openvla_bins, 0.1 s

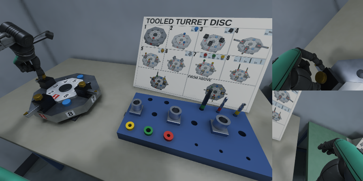R 476 -11 102, 4 76 65, 67 -50 55, 96, tips 15 -12 123, 21 106 124, 4 106 125, -13 107 122, -28 104 102. L -465 -78 562, 5 76 64, 84 32 -43, 10, tips 0 -29 125, 29 -63 125, 7 -44 68, -10 -42 61, -22 -41 56. Base. Head 17 32. Camera 385, -4 -76 -65

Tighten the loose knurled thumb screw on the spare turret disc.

128 128 128 128 128 128 255 128 128 128 128 128 128 128 128 128 128 128 128 128 128 128 128 128 128 128 128 128 50 132 128 128 126 128 128 128 128 128 128 128 128 128 128 128 128 128 128 128 128
